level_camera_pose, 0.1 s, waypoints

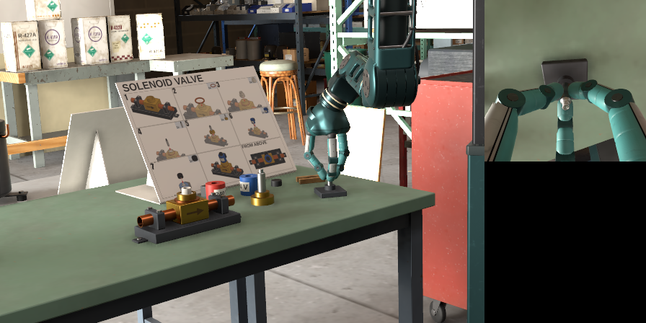R 174 397 1761, 0 100 0, 91 0 -41, 8, tips 0 -11 152, 11 6 152, -11 6 152. Base. Camera 444, -1 20 98, 100 5 0
R544599690500600500591500459008t500500500i500500500m500500500 B500500500

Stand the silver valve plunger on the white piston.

R544599690500600501592500460000t500508497i490493495m510493495
